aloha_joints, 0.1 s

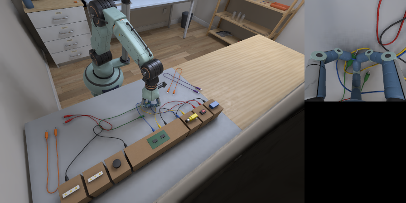R joints -11 11 93 -3 62 38, 495 87 11, 1 0 -100, 90 -44 1, 8, tips 0 -17 133, 10 6 131, -5 6 132. Torso joints 25. Base. Camera 885 -189 636, -50 38 -78, 54 84 6
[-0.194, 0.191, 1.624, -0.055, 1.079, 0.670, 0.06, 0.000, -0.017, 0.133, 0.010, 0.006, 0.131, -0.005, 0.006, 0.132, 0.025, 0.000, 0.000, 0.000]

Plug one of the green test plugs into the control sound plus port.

[-0.237, 0.190, 1.637, -0.064, 1.068, 0.716, 0.00, 0.000, -0.013, 0.131, 0.008, 0.004, 0.130, -0.002, 0.001, 0.130, 0.025, 0.000, 0.000, 0.000]
